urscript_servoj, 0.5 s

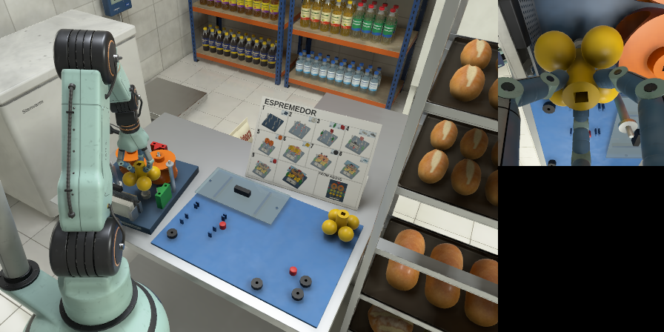R joints -34 24 111 -8 39 69, 365 253 166, 0 -1 -100, 88 -48 1, 29, tips 0 -22 145, 19 11 145, -20 12 145. Torso joints 273. Base. Camera -308 -531 1022, 65 37 -66, 50 -87 1
servoj([-0.5941, 0.4113, 1.9379, -0.1390, 0.6848, 1.1958])
rq_move(203)
set_thumb([0.000, -0.022, 0.145])
set_index([0.019, 0.011, 0.145])
set_middle([-0.020, 0.012, 0.145])
set_torso([0.273])
set_base([0.000, 0.000, 0.0000])

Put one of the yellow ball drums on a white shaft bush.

servoj([-0.5869, 0.4991, 1.9530, -0.1600, 0.5795, 1.2133])
rq_move(229)
set_thumb([0.000, -0.008, 0.139])
set_index([0.000, 0.000, 0.135])
set_middle([0.001, 0.002, 0.133])
